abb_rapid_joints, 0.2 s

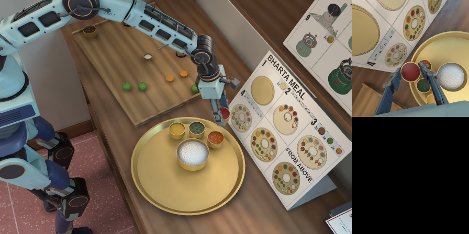R joints 22 55 -8 67 6 41 11, 657 -328 113, 23 -17 -96, -65 -76 -2, 56. Torso joints 407. Base. Camera 181 -1020 1151, 25 56 -79, 91 -41 -1
MoveAbsJ [22.0,55.3,-8.2,67.4,5.7,41.3,11.0], vmax, fine, tool0;
g_MoveTo 55.8;
Set_torso [407.2];
Set_base [0.0,0.0,0.0];

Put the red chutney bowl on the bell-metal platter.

MoveAbsJ [27.5,56.8,-7.0,64.4,6.1,42.4,6.0], vmax, fine, tool0;
g_MoveTo 49.8;
Set_base [0.1,0.0,0.0];
